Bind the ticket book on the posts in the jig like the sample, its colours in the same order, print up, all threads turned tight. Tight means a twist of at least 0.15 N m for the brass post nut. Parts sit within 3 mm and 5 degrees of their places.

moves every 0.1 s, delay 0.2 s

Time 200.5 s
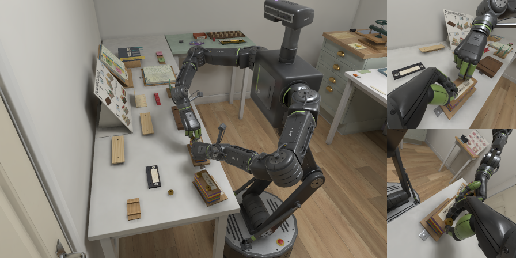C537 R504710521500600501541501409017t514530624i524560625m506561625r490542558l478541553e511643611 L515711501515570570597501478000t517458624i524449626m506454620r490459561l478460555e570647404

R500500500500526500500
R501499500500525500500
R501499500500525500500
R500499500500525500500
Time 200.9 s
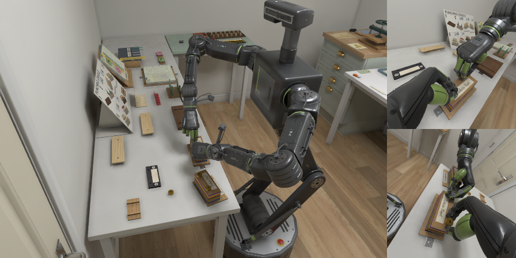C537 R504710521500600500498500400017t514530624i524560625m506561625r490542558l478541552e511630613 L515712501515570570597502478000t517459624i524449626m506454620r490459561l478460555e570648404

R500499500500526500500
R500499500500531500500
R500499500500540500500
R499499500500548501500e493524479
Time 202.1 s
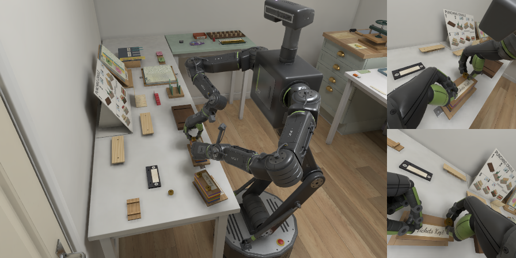C537 R504710521500600499401500514017t512529624i524561625m506560625r490542558l478541552e507652591 L515711501515570570597501478000t517458624i524449625m506454620r490459561l478460555e569647404

Li499503499
Rt501500500i500503500m500503500r500499502l500499502
Rt501501500m500503500r500498504l501498503
R500500500t501501500r500498504l501498503
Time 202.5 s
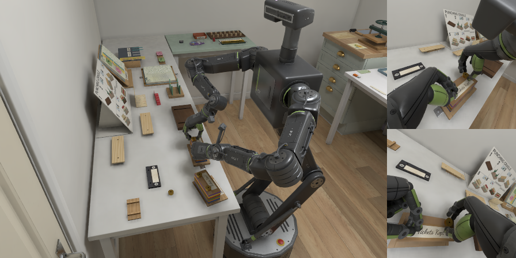C537 R504710521500600500401500516025t513525624i524565625m506564625r490542558l478541552e507652590 L515711501515570570597502478000t517458624i524449625m506454620r490459561l478460555e570647404

R500500500500493500500t501500500r500498503l501498503
R501500500500472500500r500499503l500500502
R501500500500453500500l500500502e504480542
R501500501500445500500r500500502
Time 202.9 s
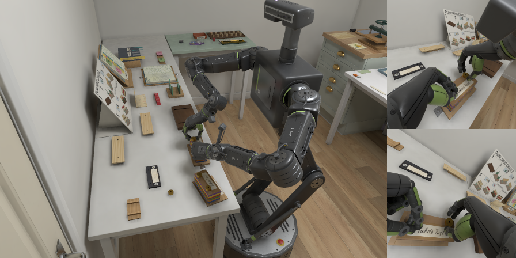C537 R504710521500600500400500506026t514526624i524567625m506567625r490540562l479538557e507652591 L515711501515570570597502478000t517458624i524449625m506454620r490459561l478460555e570647404

R501499501500444500500l500500502e511477545
R502499500500447499500r500501502
R502499500499451499500e507472522
R501499500499461500500e503468508
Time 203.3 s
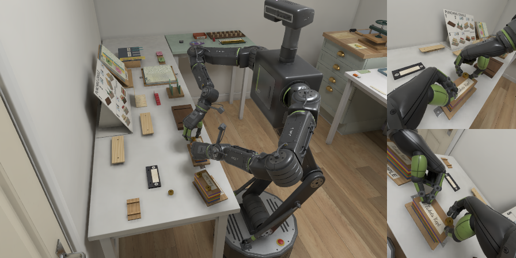C537 R504711521500600501425501433026t515526624i524567625m506567625r490539565l479539559e510643609 L515712501515570570597501478000t517459624i524449625m506455619r490459561l478460555e570647404

R500499500499472500500
R500499499499477499500
R501499500500479499500
R500499500500479500500
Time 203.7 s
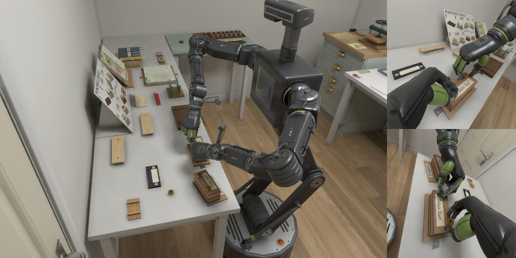C537 R504711521500600500473501404026t515526624i524567625m506567625r490540566l478539559e511629613 L515712501515570570597501478000t517459624i524449625m506455620r490459561l478460555e570647404

R499499500500479501500e499500497
R500499499500477501500e500522507
R502500500500476499500e500533509
R501499500500476499500e500534503
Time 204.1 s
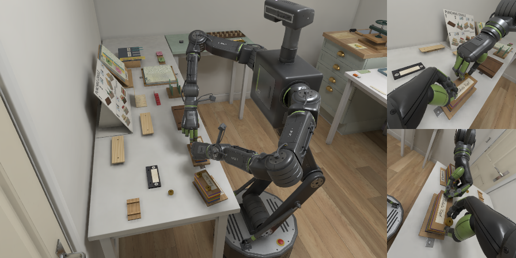C537 R504710521499600501505501400026t515526624i524567625m506567625r490540566l478539559e511628611 L515711501515570570597502478000t516459624i524449625m506455620r490459561l478460555e570648404

R500499500500475500500
R501501500500466500500
R500499500499456500500
R500500500500449500500e490514462
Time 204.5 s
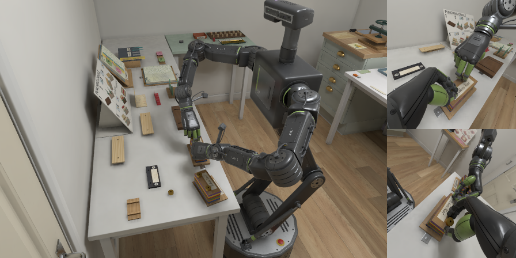C537 R504710521500600501537501407026t515526624i524567625m506567625r490540566l478539559e511638611 L515712501515570570597501478000t516459624i524449625m506455619r490459561l478460555e570648404

R500500500500445500500
R500500499500444500500e492503450
R500500500500444500500
R500499501501444501500e498497451
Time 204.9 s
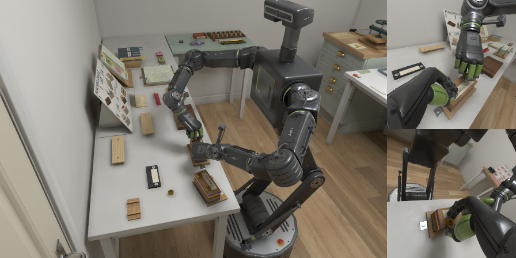C537 R504711521501600499595499468026t515526624i524567625m506567625r490540566l478539559e506645592 L515712501515570570597501478000t516459624i524449625m506455619r490459561l478460555e570648404

R500499501501445501500t500502500i500499500m500498500
R499499500501460501500t500504500i500496500m500496500e501492467
R499500501501483501500t500504500m500496500
Rt500499500i500496500m500496500
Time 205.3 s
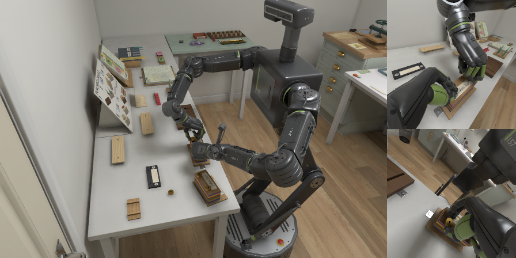C537 R504710521501600500591499540023t515528624i524566625m506565625r490540566l478539559e505643574 L515712501515570570597502477000t516459624i524449625m506454620r490459561l478460555e570648404

Ri500496500m500496500
Ri500496500m500496500
Ri500496500m500501500
hold
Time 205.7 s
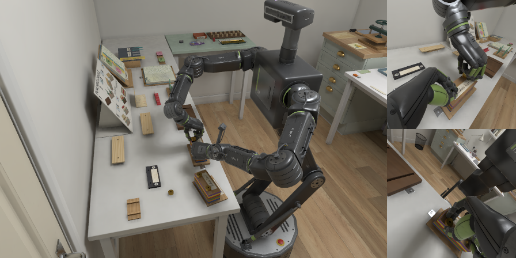C537 R504710521501600500590499543020t515527624i524561625m506562625r490540566l478539559e505643574 L515712501515570570597502478000t516459624i524449625m506454620r490459561l478460555e570648404

Rt500505499i499499499m500497499r500500499
Rt501506499i499498499r500500497l501501498
hold
R500499500500506500500r500500497l501500497
R501500500500527501500r500500497l500500498
R501500500500547501500t500503499l500500498
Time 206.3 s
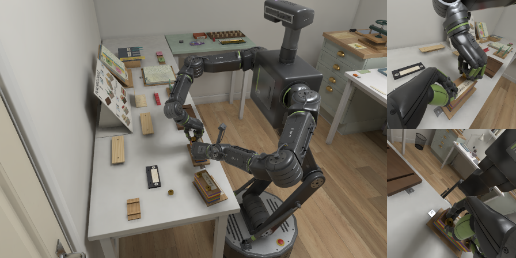C537 R504710521500600500591500542017t515529624i524560625m506562626r490540563l479540557e505643574 L515711501515570570597502478000t516459624i524449625m506454620r490459561l478460555e570648404

R501499500499555500500t500504499r500501498l500501498e500503544
R501499500499556500500t501505499i499497499m500496498
R500499500499556500500m500495498r500501498l500501498e506498549
R501500500499556500500t502506499i499496499
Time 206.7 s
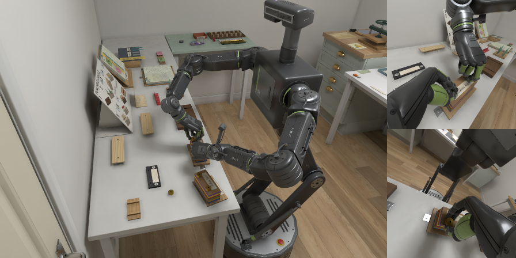C537 R504711521500600501599500487017t514529624i524560625m506562626r490540561l479540555e505645587 L515711501515570570597502478000t516459624i524449625m506454620r490459561l478460555e570648404

R500499499499556501500r499501498e511487546
R500499500500552500500l500500499e509476534
R500499500499540500500
R500499500499531501500
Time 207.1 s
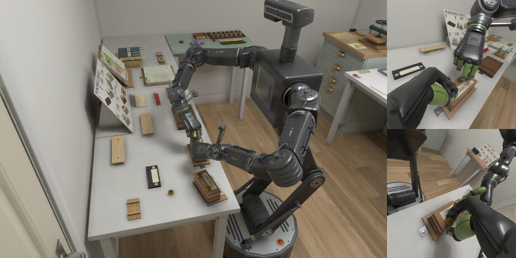C537 R504711521500600501557501418017t514529624i524560625m506561625r490542559l479541553e509642607 L515712501515570570597502478000t516459624i524449625m506454619r490459561l478460555e570647404

R499500500500526501500
R500500500500525500500e500471495
R501500500500524500500
R501499500500523500500t502504499i500497499m500494498
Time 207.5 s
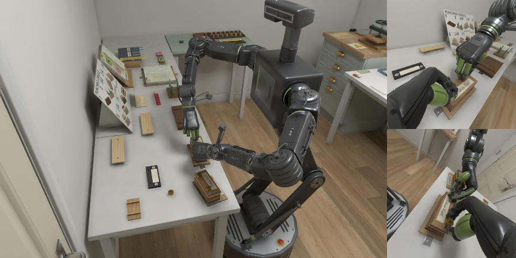C537 R504710521500600500510500400016t514530624i524560625m506562626r490542558l478541552e511633613 L515711501515570570597502478000t516459624i524449625m506454620r490459561l478460555e570647404

R501499500500523500500i500498499
R500499501500523500500t501504499m500494498e501516506
R499499501500523500500l501500501
R499500501501531500500t501505499m499493497
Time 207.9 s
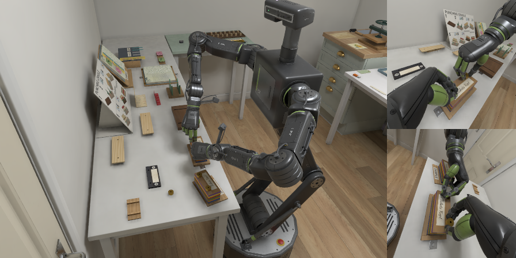C537 R504710521500600500476500403016t515530624i524558625m507562626r490542558l478541552e511628612 L515711501515570570597502478000t516459624i524449625m506454620r490459561l478460555e569647404

R499500501501543500500t501505499
R499499501500550501500e493528477
R499499501500554501500m500493497l500500499e489522464
R500499500500556500500i499496499
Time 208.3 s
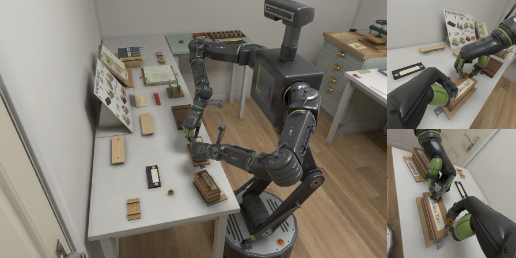C537 R504711521501600501434501425017t515530624i524560625m506562626r490542558l479541553e511638612 L515712501515570570597502478000t517459624i524449625m506455619r490459561l478460555e570647405

R500499499500556500500t503506499m500496499e492521448
R501499499500544500500t502503500i499498500m500499500
R502499499501523500500t501501500i500501500m500501500l500500501
Rt501499500i500503500m500503500
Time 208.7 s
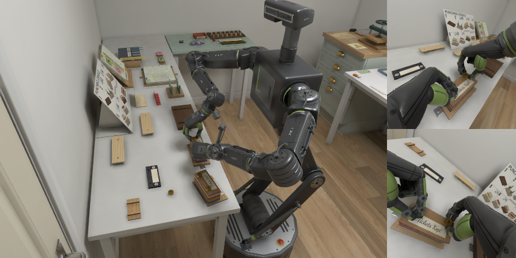C537 R503711522500600499400500495016t513529624i524560625m506559625r490542558l478541552e507648595 L515712501515570570597501478000t516459624i524449625m506455619r490459561l478460555e570647404

R501500500501501500500t501497500i501505500m500504500
hold
Ri500504500m500503500r500500501
Rt501501500m500503500r500500502l500500502
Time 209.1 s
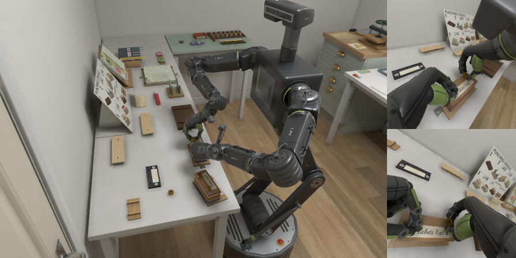C537 R504710521500600500401500516022t514527624i524563625m506563625r490542558l478541553e506650589 L515712501515570570597502478000t516459624i524449625m506455619r490459561l478460555e570647404

Rl500500503
Ri499501500r500500502l501499505
Rm500501500r500500502l501498503
R501499499500499500500r500500502l501499503
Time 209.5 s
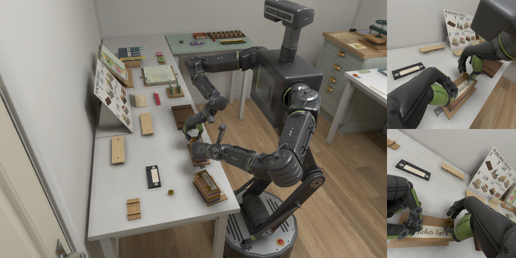C537 R504710521500600500401500516026t515526624i524567625m506566625r490542560l478541555e506650589 L515711501515570570597502478000t516459624i524449625m506454620r490459561l478460555e570647404

R501499499500487500500r500500502
R501500499500466500500r500500502e501485530
R501500500500450500500r500500502
R502499501500445500500e509478549
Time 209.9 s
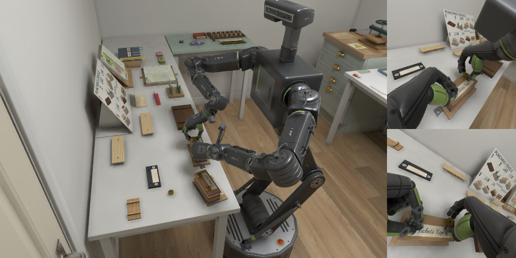C537 R504710521500600500400500508026t515527624i524567625m506567625r490542563l478539559e506650591 L515711501515570570597502478000t517459624i524449625m506454620r490459561l478460555e570647404

R502499501500445500500r500499501
R502499500500447499500r500499501e509473531
R501499499499456499500
R500498499498476500500r500499501
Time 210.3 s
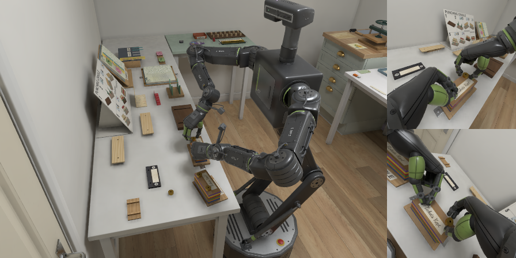C537 R504711521500600501423501437026t515527624i524567625m506567625r490542565l478539559e510641609 L515712501515570570597501478000t516459624i524449625m506455619r490459561l478460555e570647404

hold
hold
R500500500
hold
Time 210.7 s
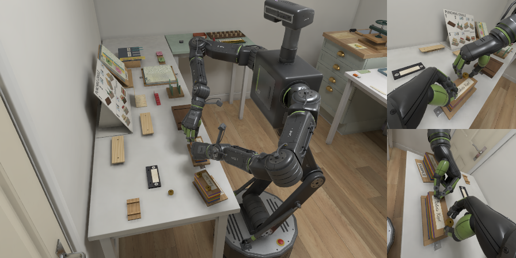C537 R504710521500600500454500411026t515527624i523567625m506567625r490540566l479539559e512634614 L515712501515570570597501478000t516459624i524449625m506455619r490459561l478460555e570647404

Re500502500
Re502512504
Re504522508
Re506530509
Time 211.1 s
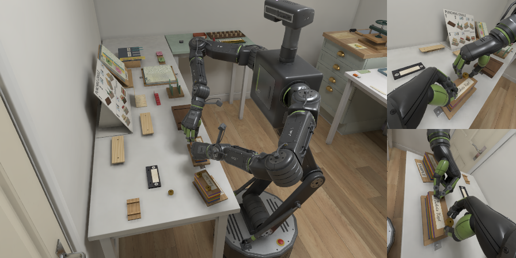C537 R504710521500600500454500411026t515527624i523567625m506567625r490540566l479539559e512634614 L515711501515570570597501478000t517459624i524449625m506454620r490459561l478460555e570647404

R500498500e507530507
Re507528505
Re507525504
Re505518502
